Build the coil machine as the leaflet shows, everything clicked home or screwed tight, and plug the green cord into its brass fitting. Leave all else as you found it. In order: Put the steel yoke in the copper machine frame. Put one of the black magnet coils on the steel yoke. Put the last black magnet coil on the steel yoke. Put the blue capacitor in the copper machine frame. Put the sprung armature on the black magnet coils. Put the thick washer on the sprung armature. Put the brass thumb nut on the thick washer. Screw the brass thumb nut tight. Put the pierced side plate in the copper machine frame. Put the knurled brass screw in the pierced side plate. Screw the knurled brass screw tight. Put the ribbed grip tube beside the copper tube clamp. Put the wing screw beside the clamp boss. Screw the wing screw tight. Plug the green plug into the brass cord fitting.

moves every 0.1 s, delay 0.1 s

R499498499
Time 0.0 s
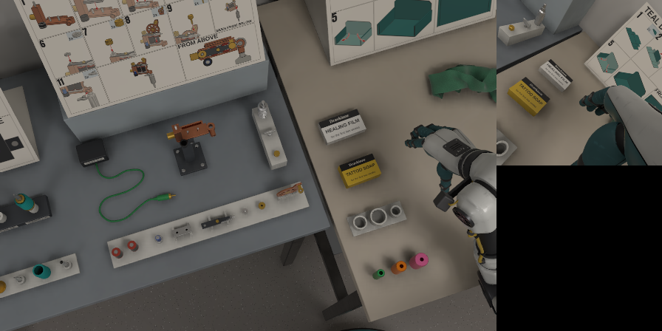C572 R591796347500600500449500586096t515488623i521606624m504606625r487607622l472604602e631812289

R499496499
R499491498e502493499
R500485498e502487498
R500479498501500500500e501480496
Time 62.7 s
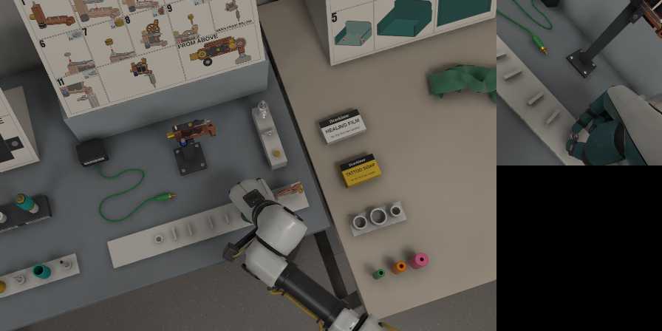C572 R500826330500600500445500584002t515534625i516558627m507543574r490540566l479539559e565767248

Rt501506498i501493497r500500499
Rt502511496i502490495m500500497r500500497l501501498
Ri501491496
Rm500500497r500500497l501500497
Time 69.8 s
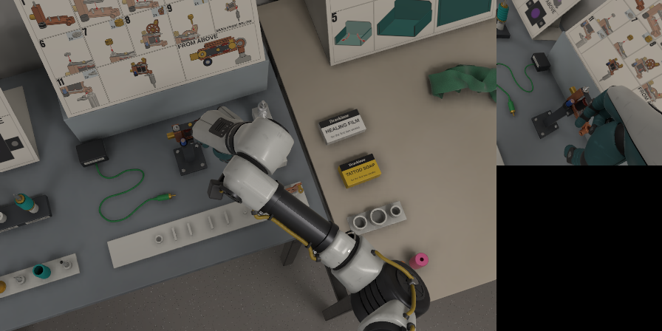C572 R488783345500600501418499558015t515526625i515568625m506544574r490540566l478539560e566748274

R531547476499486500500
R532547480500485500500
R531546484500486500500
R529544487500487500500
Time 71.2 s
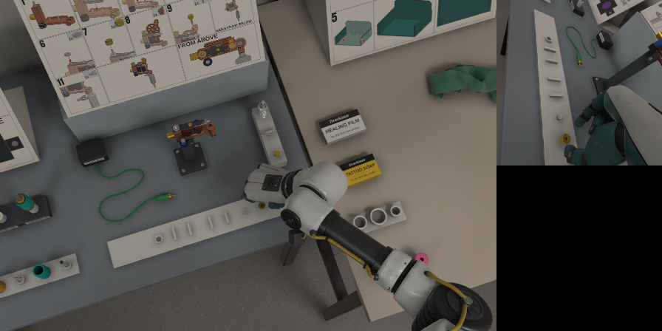C572 R509818332500600500404500528015t515526625i515568625m506544574r490540566l478539560e580746267

hold
R499499499
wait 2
R500506499
R500513499
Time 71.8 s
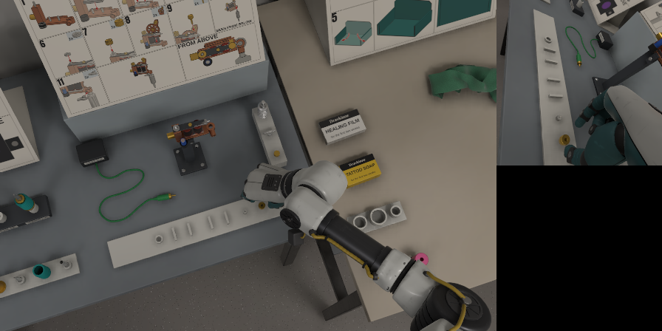C572 R509819333500600500404500528015t515526625i515568625m506544574r490540566l478539560e579747267

R499516499
R499513499
R499509499
hold
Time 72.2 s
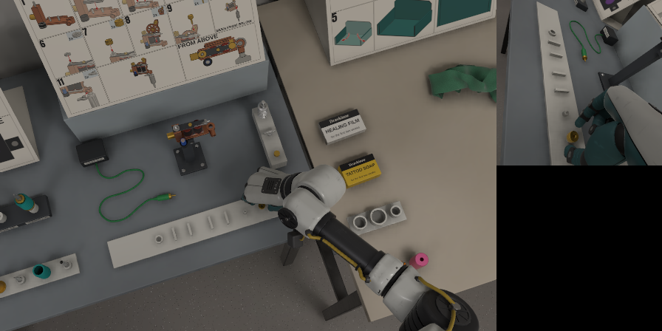C572 R509825332500600500404500528015t515526625i515568625m506544574r490540566l478539560e576751265

hold
Rt500506500i500495500
hold
Ri500495500
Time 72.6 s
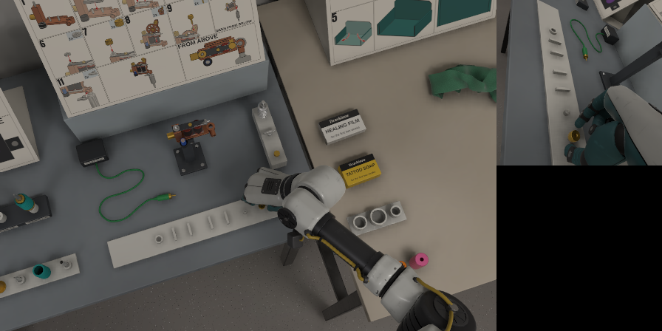C572 R509825332500600500404500528010t515530625i515565625m506544574r490540566l478539560e575752264

Rt500505500i500495500
Rt500505500i500495500
Rt500505500i501495500
Rt500501499i500498499
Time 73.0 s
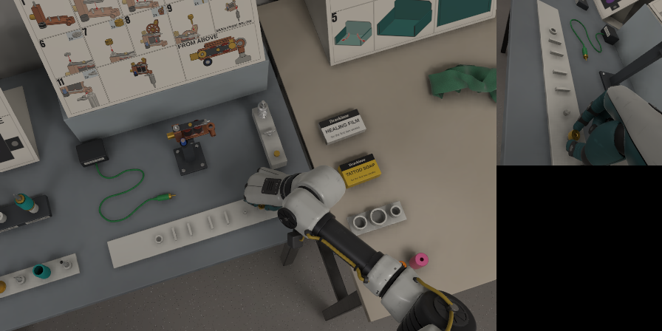C572 R509825332500600500404500528004t515534625i515561626m506544574r490540566l478539560e575752264

Rt501505498i501495498m500500499r500501499l501500499
Rt501509497i501491497m500500497r500500497l501500497
Rt501510497
Rm500500497r500500497l501500497
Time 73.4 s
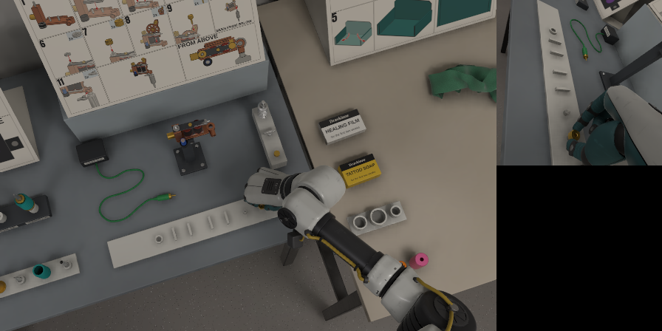C572 R509825332500600500404500528003t515534624i516559625m506544572r490540564l479539557e575752264

Rm500500497r500500497l501500498
Rm500500497r500500497l500500498
Rt501508498m500500497r500500497l500500498
hold
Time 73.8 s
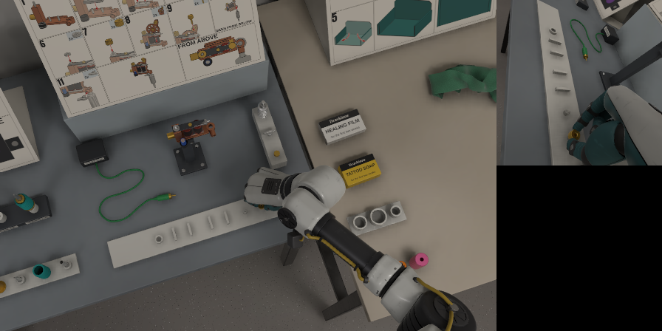C572 R509825332500600500404500528003t515535624i516560625m506544568r490540560l479539555e575752264

Rm500500497r500501497l500501498
R499495499
R500490499
R496479500m500500497r499501499l500501498
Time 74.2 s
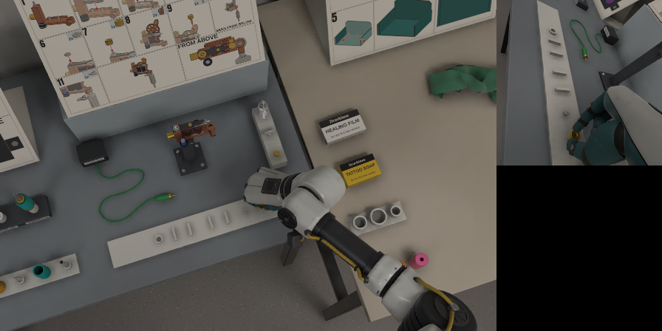C572 R509823332500600500404500528003t515534624i516560625m506544566r491540558l479540553e576751265

R489468500
R479457502
R472452503m500501499r500501499l500501499
R467449505
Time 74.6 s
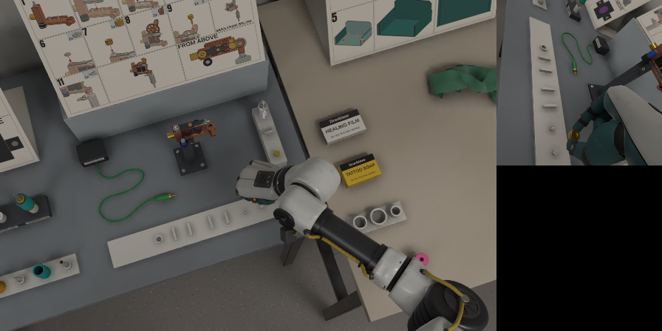C572 R502809333500600501404500528003t515534624i516560625m507545563r490541557l478541551e578745269

R465448507
R465448511
R467450515
R468451519
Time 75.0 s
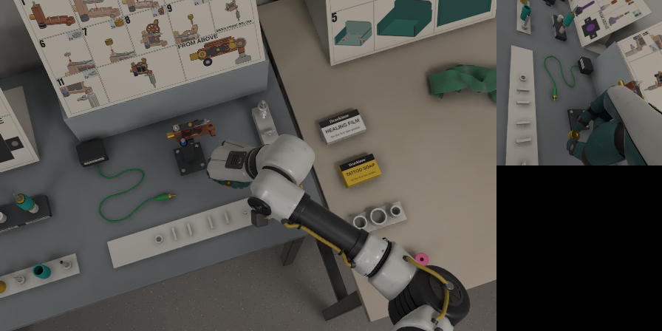C572 R489789338500600500404500528003t515534624i516560625m507545563r490542556l478542551e568747275

R467452524
R466459528
R466469532
R468480532
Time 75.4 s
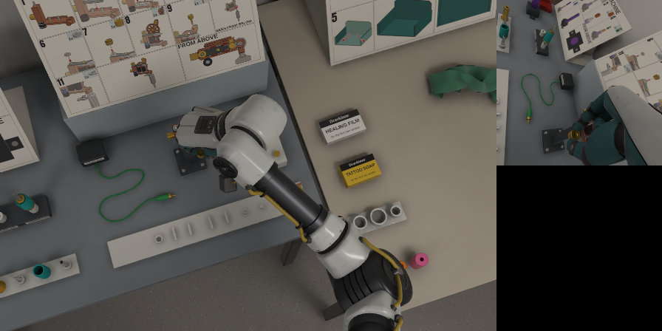C572 R476773349500600500404500528003t515534624i516560625m507545563r490542556l478542551e544748282

R473488528
R480497521
R487504514
R493506507
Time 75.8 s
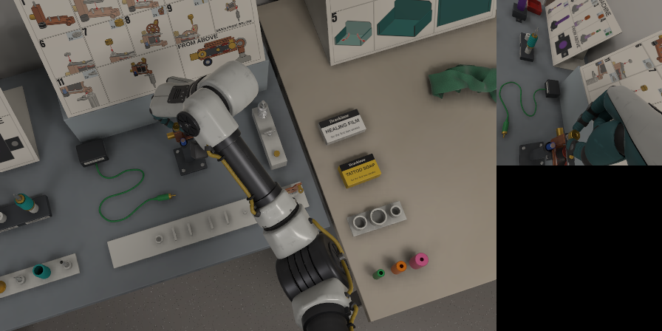C572 R467772358500600499404500528003t515534624i516560625m507545563r490542556l478542551e526744286

R498503502
hold
hold
hold
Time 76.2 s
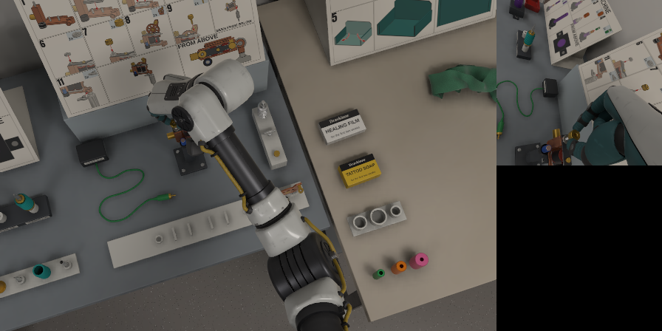C572 R466773359500600500404500528003t515534624i516560625m507545563r490542556l478542551e524744286

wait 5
R501498497
R501499497
R501501497
R501503498
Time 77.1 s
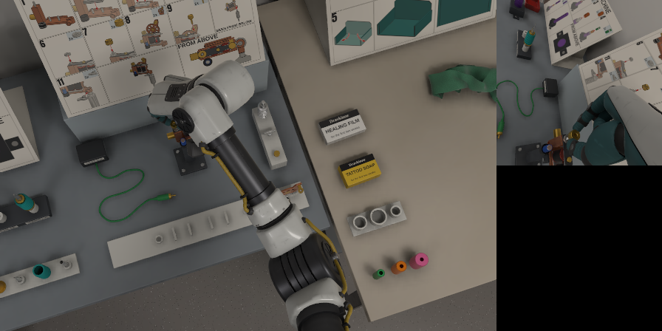C572 R466773359500600500404500528003t515534624i516560625m507545563r490542556l478542551e525744285

R501504498
R500504498
R500504498
R500502498
